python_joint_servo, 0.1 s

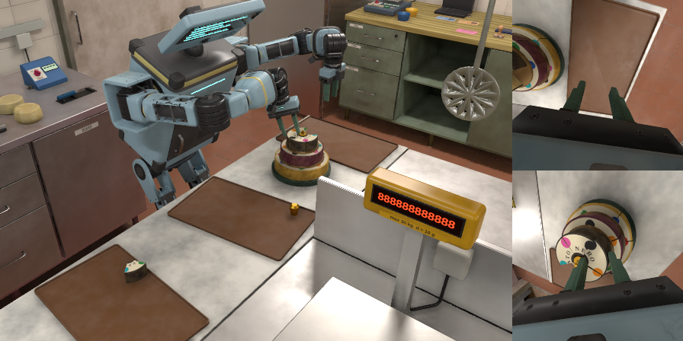R joints 120 -2 -88 95 81 -85 -22, 426 127 164, 27 15 -95, -83 -47 -31, 39. L joints 120 71 -79 111 99 -106 41, 425 384 212, 0 0 -100, 1 100 0, 44. Torso joints 447. Base. Camera 1330 -1153 1003, -54 65 -54, 77 64 -1
right.servo_j([2.092, -0.029, -1.531, 1.662, 1.422, -1.478, -0.375])
right.gripper.move(0.039)
left.servo_j([2.095, 1.235, -1.383, 1.932, 1.734, -1.855, 0.713])
left.gripper.move(0.044)
torso.move(0.447)
base.move(0.000, 0.000, 0.000)

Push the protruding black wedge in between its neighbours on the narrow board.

right.servo_j([2.093, -0.027, -1.530, 1.668, 1.422, -1.479, -0.372])
left.servo_j([2.096, 1.235, -1.382, 1.932, 1.735, -1.856, 0.713])
